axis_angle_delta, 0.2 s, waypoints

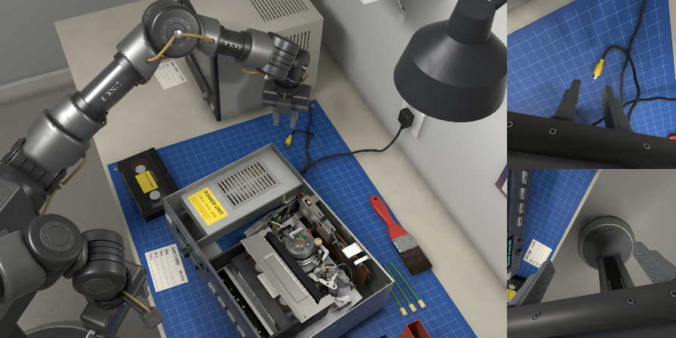R 383 57 253, 0 0 -100, 0 -100 0, 110. L 432 721 91, -1 2 -100, 99 17 -1, 31. Camera 725 -225 1184, -23 56 -79, 93 37 0

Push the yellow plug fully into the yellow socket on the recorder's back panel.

right position: 0.0 0.0 0.0
left position: 1.1 1.7 -1.6; rotation: 0.11 -0.11 -0.99 3.2
